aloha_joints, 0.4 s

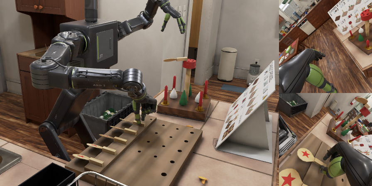R joints 74 69 -77 93 119 -73 -69, 438 -300 70, 1 1 -100, 5 100 1, 9, tips 15 30 124, 15 64 126, 6 44 75, -10 40 66, -21 39 60. L joints 120 83 -71 125 96 -100 42, 340 339 321, 0 0 -100, -100 0 0, 96, tips 15 12 123, 21 -106 124, 4 -106 125, -13 -107 122, -28 -104 102. Torso joints 460. Base. Camera 813 -1186 563, -37 85 -37, 91 41 3
[2.092, 1.454, -1.241, 2.180, 1.678, -1.750, 0.734, 1.00, 0.015, 0.012, 0.123, 0.021, -0.106, 0.124, 0.004, -0.106, 0.125, -0.013, -0.107, 0.122, -0.028, -0.104, 0.102, 1.297, 1.199, -1.337, 1.630, 2.071, -1.275, -1.203, 0.09, 0.015, 0.030, 0.124, 0.015, 0.064, 0.126, 0.006, 0.044, 0.075, -0.010, 0.040, 0.066, -0.021, 0.039, 0.060, 0.460, 0.000, 0.000, 0.000]

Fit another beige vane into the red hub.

[2.092, 1.454, -1.241, 2.180, 1.678, -1.750, 0.734, 1.00, 0.015, 0.012, 0.123, 0.021, -0.106, 0.124, 0.004, -0.106, 0.125, -0.013, -0.107, 0.122, -0.028, -0.104, 0.102, 1.274, 1.198, -1.343, 1.634, 2.054, -1.247, -1.204, 0.00, 0.015, 0.036, 0.124, 0.016, 0.054, 0.126, 0.006, 0.044, 0.075, -0.010, 0.040, 0.066, -0.021, 0.039, 0.059, 0.460, 0.000, 0.000, 0.000]
